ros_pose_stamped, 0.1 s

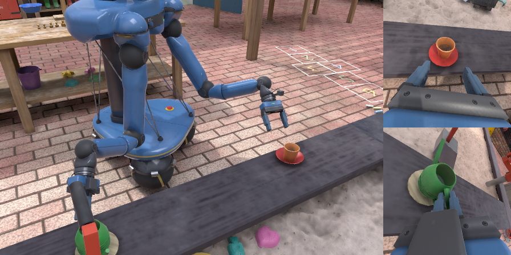R 124 -743 104, 33 -77 -55, -34 -64 69, 15. L 683 -18 111, 43 -64 -64, -83 -56 0, 80. Camera 641 -1262 849, -24 81 -53, 96 29 1
right_pose: {position: {x: 0.1241, y: -0.7429, z: 0.1039}, orientation: {x: 0.877, y: -0.088, z: 0.227, w: 0.415}}
right_gripper: {position: 0.0154}
left_pose: {position: {x: 0.6834, y: -0.0184, z: 0.1110}, orientation: {x: 0.800, y: -0.425, z: 0.374, w: 0.198}}
left_gripper: {position: 0.0800}

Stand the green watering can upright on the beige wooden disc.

right_pose: {position: {x: 0.1242, y: -0.7432, z: 0.0994}, orientation: {x: 0.880, y: -0.088, z: 0.225, w: 0.408}}
right_gripper: {position: 0.0383}
left_pose: {position: {x: 0.6834, y: -0.0187, z: 0.1107}, orientation: {x: 0.800, y: -0.425, z: 0.374, w: 0.198}}
